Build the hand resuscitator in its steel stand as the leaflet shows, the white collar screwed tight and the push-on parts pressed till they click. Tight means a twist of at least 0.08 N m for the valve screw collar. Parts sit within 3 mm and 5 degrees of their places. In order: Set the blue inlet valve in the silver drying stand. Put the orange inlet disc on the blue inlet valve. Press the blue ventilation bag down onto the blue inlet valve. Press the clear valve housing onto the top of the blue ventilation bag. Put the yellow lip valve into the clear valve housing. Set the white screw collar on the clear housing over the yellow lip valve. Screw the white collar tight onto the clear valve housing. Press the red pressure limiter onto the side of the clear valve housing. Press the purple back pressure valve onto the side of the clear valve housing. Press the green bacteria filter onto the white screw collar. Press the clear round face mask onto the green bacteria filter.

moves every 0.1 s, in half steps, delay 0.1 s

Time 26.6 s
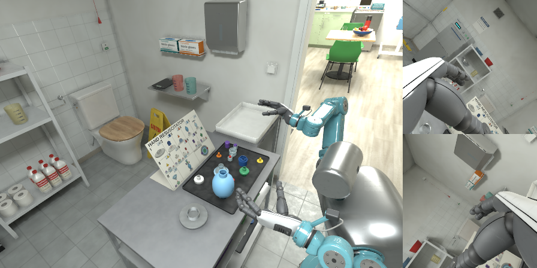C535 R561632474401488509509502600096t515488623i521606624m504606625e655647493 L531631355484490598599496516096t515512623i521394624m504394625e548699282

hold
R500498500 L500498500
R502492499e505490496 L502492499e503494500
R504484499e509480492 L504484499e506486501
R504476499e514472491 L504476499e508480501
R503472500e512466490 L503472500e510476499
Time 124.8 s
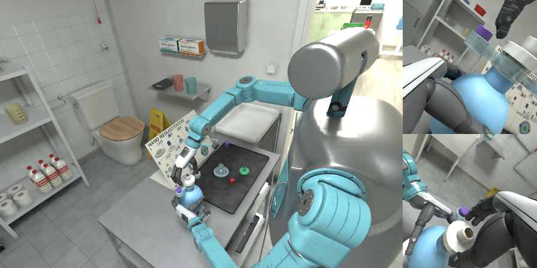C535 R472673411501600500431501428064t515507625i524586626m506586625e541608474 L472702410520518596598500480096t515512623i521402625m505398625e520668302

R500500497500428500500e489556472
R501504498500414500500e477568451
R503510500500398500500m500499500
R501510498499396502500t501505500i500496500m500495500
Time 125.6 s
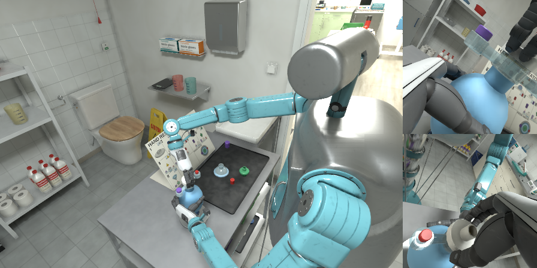C535 R472675411501600499536499407054t515512625i524581626m506580625e527618447 L472702410520518596598500480096t515512623i521402625m505398625e520668302

R497500503503562500500i500495500m500495500
R499500504503590500500t500501500i500499500m500499500e556510601
R499500504502602501500t500506499i499497499m500498499
R499500502500602500500t500511499i499495499m500496499
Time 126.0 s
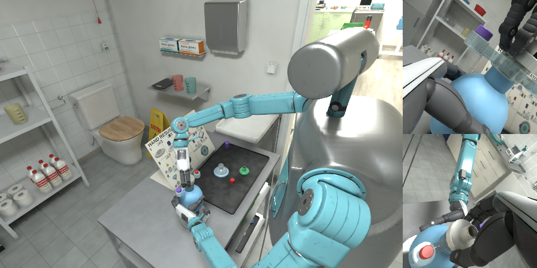C535 R472675411501600501479501402051t515513625i524579626m506578625e537620465 L472702410520518596598500480096t515512623i521402625m504398625e520667302

R500500500497592500500t500512499m500495499e538482557
R500500500499584502500t500512499i499493500m500493499
R500500500500580500500e517490523
R500500500500580500500
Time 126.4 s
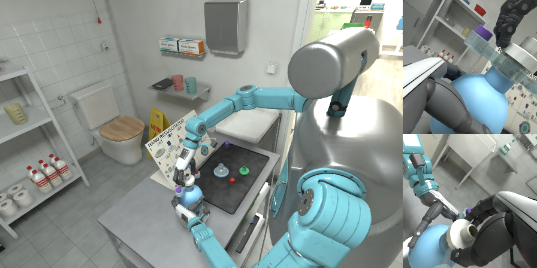C535 R472675411501600500425501434049t515514625i524578626m506577625e543617474 L472702410520518596598500480096t515512623i521402625m504398625e520667302

R499500502500582500500t501513498
R499502502500592500500
R499502502500606500500
R499500502500614500500
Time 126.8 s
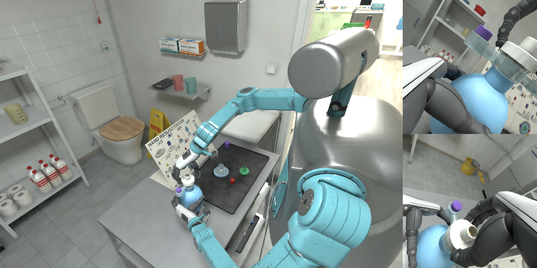C535 R472675412502600499401502485049t515513624i524578626m506577625e543619473 L472702410520518596598500480096t515512623i521402625m504398625e520667302

R497500503501618498500e455526427
R499500502501618498500 Lt499469504i500528501
R500500500503618500500
R502500501501612498500e458500405
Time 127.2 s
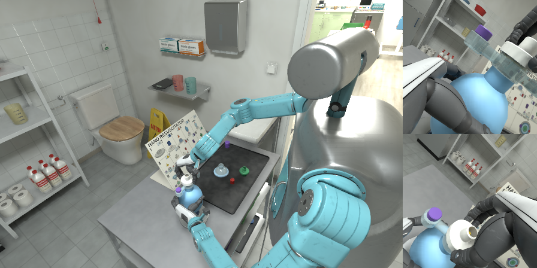C535 R472675412501600498424502565049t515513624i524577626m506577625e535625459 L472702410520518596598500480096t516512623i521402625m504398625e519668302

R503500500501602498500e457472415
R502500501501572498500e469466444
R500500500501534498500t506514499i500496499
R500500503501510498500t509513499
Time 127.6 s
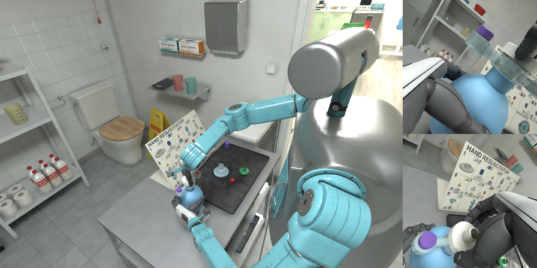C535 R473675412500600498475502597049t510513624i524576626m507577625e528623443 L472702410520518596598500480096t515513623i522403625m504399625e519667302

hold
Rt509512499
Rt504506500i499498500m500498500
Rt499500500i499500500m500501500
Rt499499500i500501500m500502500
Rt500499500i500502500m500502500
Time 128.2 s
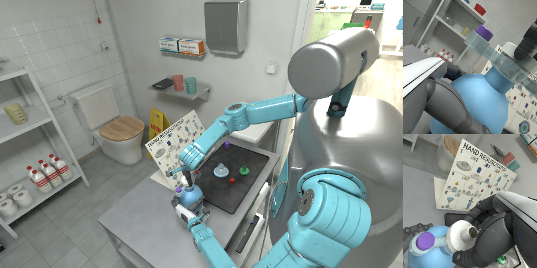C535 R473675412501600499477501597050t511512624i524577625m507577626e527622442 L472702410520518596598500480096t515513623i522403625m504399625e519667302

Rt501499500i500503500m500503500
Rt501498500i500504500m500504500
Rt503496500i500506500m500506500
Rt505497500
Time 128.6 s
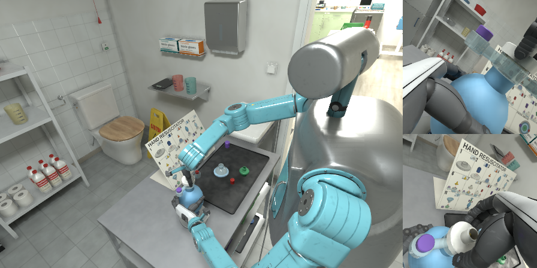C535 R473675412501600499477501597056t510509624i524580625m507581625e527622441 L472702410520518596598500480096t515513623i522403625m504399625e519667302

hold
Rt502501500
R503486503
R509468508500498500500t500503501i499499500m500499500e497470521
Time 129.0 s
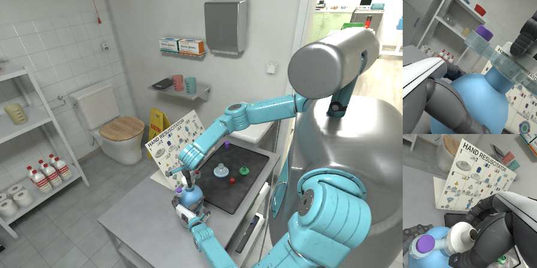C535 R473675412501600499477502597063t515507624i524585625m507585625e527622442 L472702410520518596598500480096t515513623i522403625m504399625e520668302

R528468529500492500500t500508501i499494500m500494500e504454554
R554484554500486500500t500508500i500490500m500490500e521448586
R570506569500484500500t500509500i500495500m500495500e534448598
R576520571500484500500t500503500i500495500m500495500e539446592
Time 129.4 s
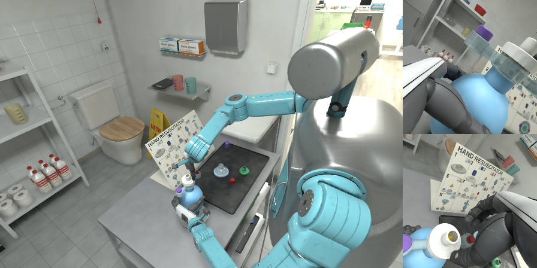C535 R478670418500600499471501596051t515514625i524579625m507579626e529614452 L472702410520518596598500480096t515513623i522403625m504399625e520667302

R576534568500484497500t500503500e544464580
R573542566500484497500e552490574
R567550563501482498500t501507499i500496500m500496499e556510567
R564558561500482500500t500501500i500499500m500499500e558518558
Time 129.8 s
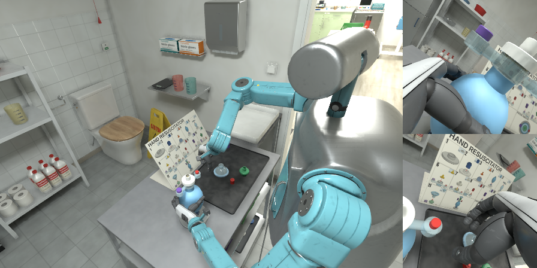C535 R494676432500600499460501592041t515518625i524574625m507575625e538607470 L472702410520518596598500480096t515513623i522403625m504399625e520667302

R559566557500484500500i500501500m500501500e562528554
R556570554500484500500e563534546 Lt500468505i498526501m501516500
R555576550501484498500m500501500
R553576549500484500500
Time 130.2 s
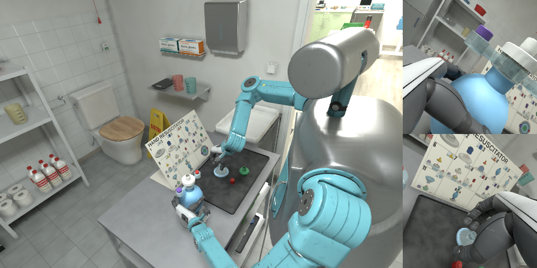C535 R509692446500600499447501585040t515520625i524574625m507575625e555614484 L472702410520518596598500480096t515513623i521403625m505399625e520668302

R550578549500484500500
R550580546500484500500
R546578542500484500500e561536518
R538572535502486501500e560542513
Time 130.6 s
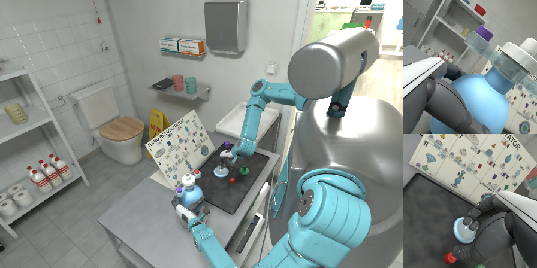C535 R519707455501600499439501579040t515519625i524574625m507575625e564619489 L472702410520518596598500480096t515513623i521403625m505399625e520668302

R527562526502492501500e544538504
R517552517500496500500
R506534508
hold
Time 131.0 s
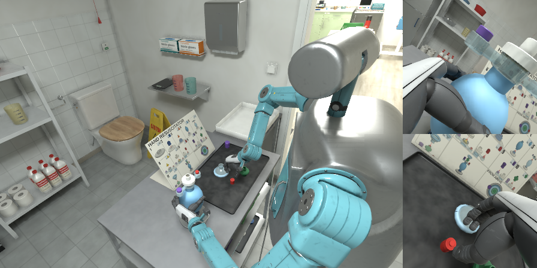C535 R525721461500600500433500574040t515519625i524574625m507575625e573627490 L472702410520518596598500480096t515513623i521403625m505399625e520667302

hold
hold
hold
R498516499
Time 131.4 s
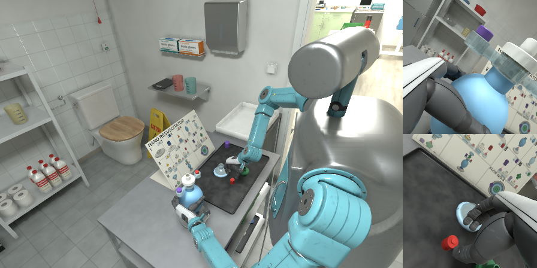C535 R525722461500600500433500574040t515519625i524574625m507575625e573628489 L472702410520518596598500480096t515513623i521403625m505399625e520667302

R498530499t500503500i500497500m500497500
R498536499t500504500i500498500m500498500
R500536500t501513498i500494499m500494499
R500534500t500501500i500499500m500499500 Lt501468505m500515500
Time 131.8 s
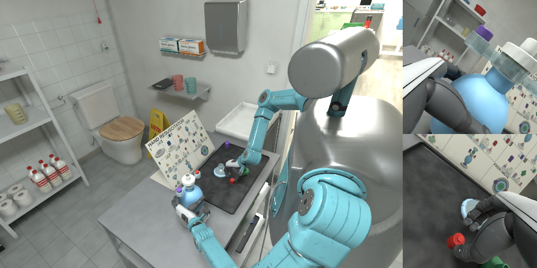C535 R525728461500600500433500574035t515523624i524572625m507572625e572631487 L472702410520518596598500480096t515513623i521403625m505399625e520667302

R500528500t500509498i500495499m500495499
R500516500t499496501i500500501m500500501e492506493
hold
Rt500495501
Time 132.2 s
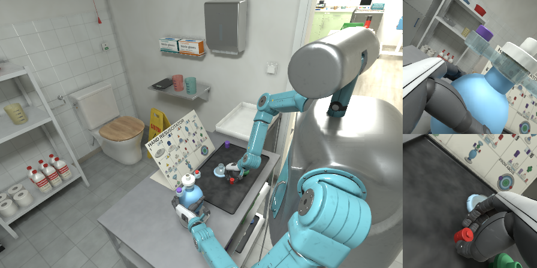C535 R525733461500600500433500574029t515526624i524569626m507569626e571634485 L472702410520518596598500480096t516513623i521403625m505399625e520667302

Rt500502500i500496500m500497500
Rt500506500i500493500m500494500
Ri500493500m500494500
Rt500505500i500493500m500494500
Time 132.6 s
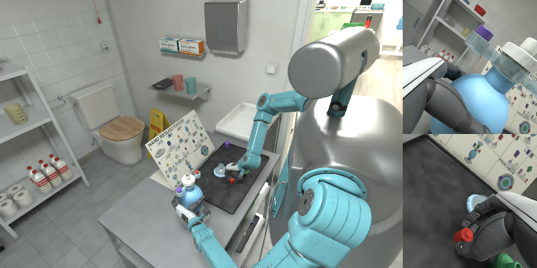C535 R525733461500600500433500574021t515529625i524564626m507565626e571634485 L472702410520518596598500480096t516513623i521403625m505399625e520667302

Rt500499500i500493500m500494500
Rt501506498i499496498m500497498
Rt502519494i499493496m499494496
Rt503530489i498489495m499490494
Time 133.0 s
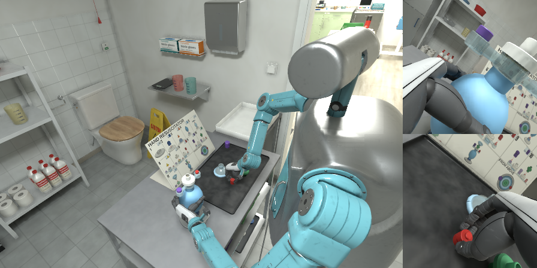C535 R525733461500600500433500574017t515529624i524561625m507562625e571634485 L472702410520518596598500480096t516513623i521403625m505399625e520667302

Rt503529489i498487496m499488495
Ri497486495
hold
Rm500487494
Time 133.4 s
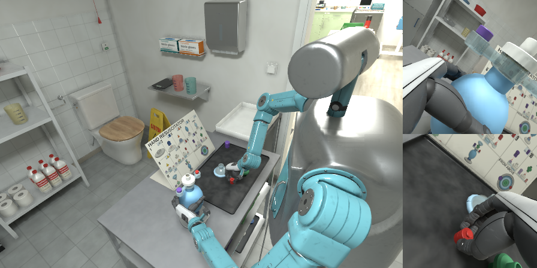C535 R525733461500600500433500574015t515532624i524561626m506562625e571634485 L472702410520518596598500480096t516513623i521403625m505399625e520667302

hold
R498496499
R495474496500496500500
R489448491500492500500
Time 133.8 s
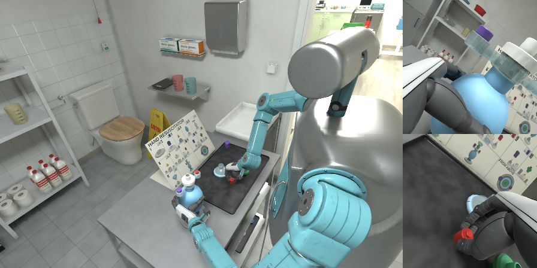C535 R525732461500600500433501574015t515531624i524561625m507562625e571634485 L472702410520518596598500480096t516513623i521403625m505399625e520667302

R479424482500488500500e497458519
R467410474500482500500e491450519
R461406466500478500500e485450514
R458406463500478500500e482448511
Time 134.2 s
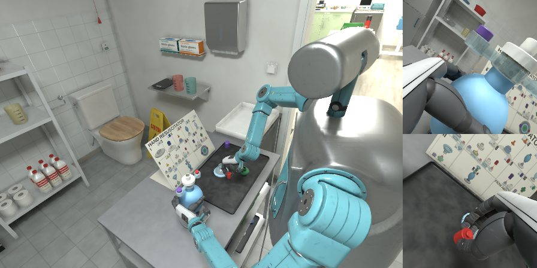C535 R518713455500600500424500565015t515531624i524561625m507562625e570623490 L472702410520518596598500480096t516513623i521403625m505399625e520668302

R458406463498478499500e479448506
R456408462498476499500e479450503
R453410459500476500500e474450499
R450412460500478500500e468448494
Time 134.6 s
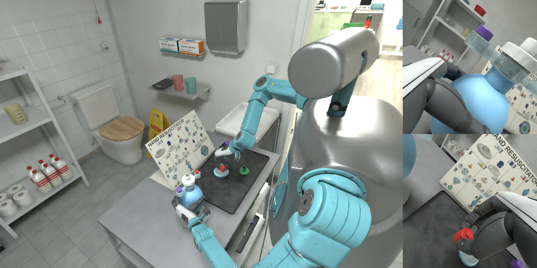C535 R510695448500600499415501552015t515531624i524561625m507562625e567615491 L472702410520518596598500480096t516513623i521403625m505399625e520667302

R446418456500476500500e464448490
R444422452498476499500e462450486
R438428446498476499500e456454478
R433436443499476502500e449460467
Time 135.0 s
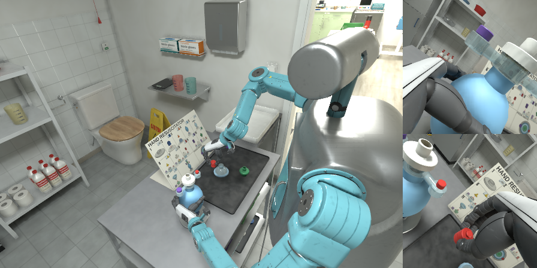C535 R497676437501600499406501534015t515531624i524561625m507562625e556601487 L472702410520518596598500480096t516513623i521403625m504399625e520668302

R430446440499478502500
R432456444500478500500
R449482456500482500500
R468506473499490502500
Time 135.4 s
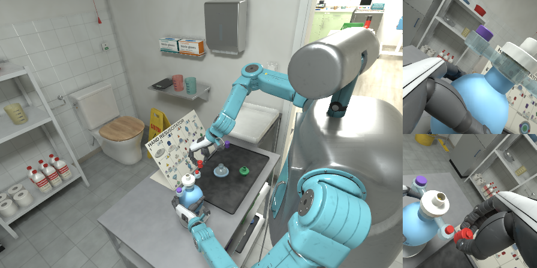C535 R485667426501600499402501520015t515531624i524561625m507562625e548597481 L472702410520518596598500480096t516513623i521403625m505399625e520668302

R485512490499496502500
hold
hold
hold
hold
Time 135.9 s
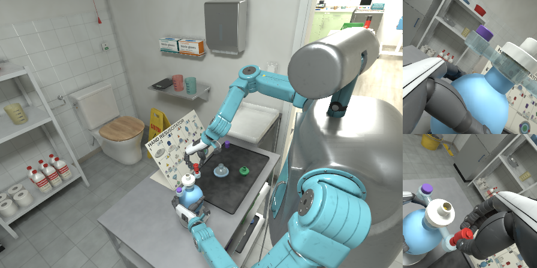C535 R482669424501600499402501517015t515531624i524561625m507562625e545598478 L472702410520518596598500480096t516513623i521403625m505399625e520668302

hold
R502502501
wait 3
R500504497
R501510496
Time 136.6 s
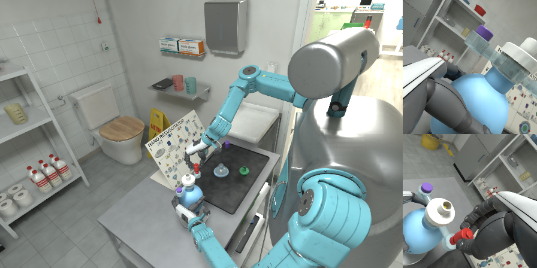C535 R482669424500600499402501518015t515531624i524561625m507562625e545598478 L472702410520518596598500480096t516513623i521403625m505399625e520668302

R501512496
R501512498
R500514500
R500516500 Lt499468505i499526501m500515500
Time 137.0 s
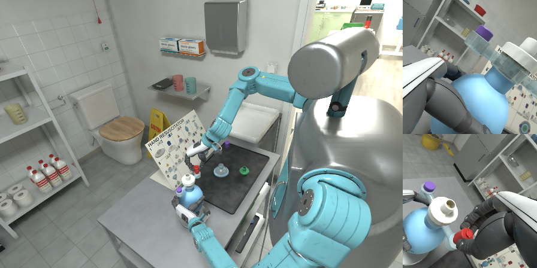C535 R482671423500600499402501518015t515531624i524561625m507562625e545599478 L472702410520518596598500480096t516513623i521403625m505399625e520668302

R500510500
R500504500
hold
hold
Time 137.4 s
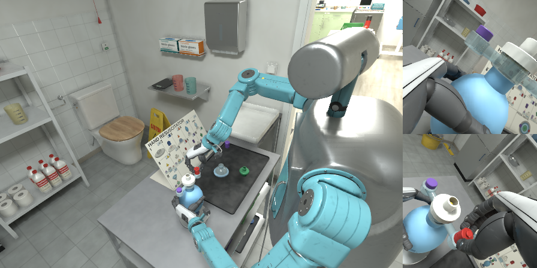C535 R482674423500600499402501518015t515531624i524561625m507562625e544601478 L472702410520518596598500480096t515513623i521403625m504399625e520668302

R500508500 L498502499
R500514500 L497502497
R501520498e497506497
R501526498498500499500e497506497 L495502496
R501530498e497512497 L494502495
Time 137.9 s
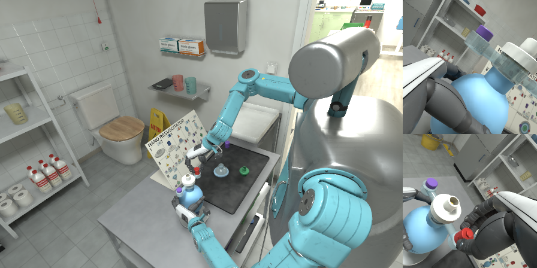C535 R482674423500600499402500518015t515531624i524561625m507562625e544601477 L472702410520518596598500480096t515513623i521403625m504399625e519667302

R501534498 L494502495
R501536498
hold
hold
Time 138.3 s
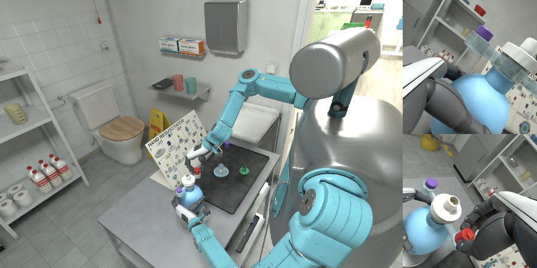C535 R482675423499600498402499518015t514530624i523559625m507561623e544601477 L472702409520518596598500480096t515513623i521403625m504399625e519667302

R503524500 L495502496
R503516500 L497502497
R502508501 L498500499
R502502501
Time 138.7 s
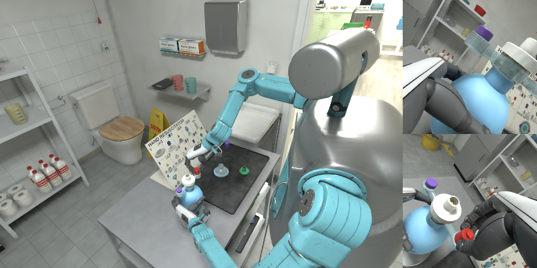C535 R482674423500600498402500518015t515530624i523560625m507561624e544601477 L472702409520518597598500480096t515513623i521403625m504399625e519668302

R502498501 L499502502
R502496501
hold
R500496500
hold
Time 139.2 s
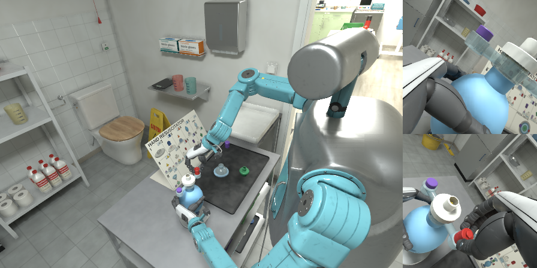C535 R482674423500600498402501517015t515531624i524560625m507562624e544601478 L472702410520518596598500480096t515513622i521403625m505399625e520668302

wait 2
R500498500
R500500500t502520493i498489496m499490496
Rt501507498i499496499m500497499
Rt500499500i500501500m500501500
Rt500499500i500501500m500501500
Rt500499500i500502500m500502500
Rt500498500i500502500m500502500 Lt501467505
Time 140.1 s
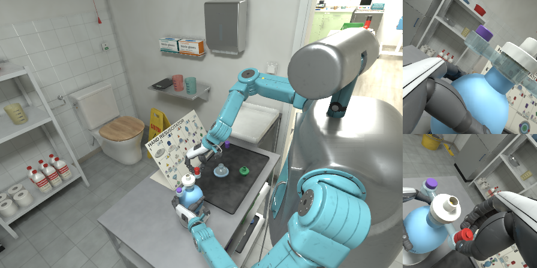C535 R482674423500600498402501517020t515528624i524563626m507564625e544601478 L472702410520518596598500480096t515513623i521403625m505399625e519668302

Rt500495500i500507500m500506500
Rt500494500i500509500m500508500
Rt500496500i500506500m500505500
Ri500502500
R500496503t500498500i500502500m500501500
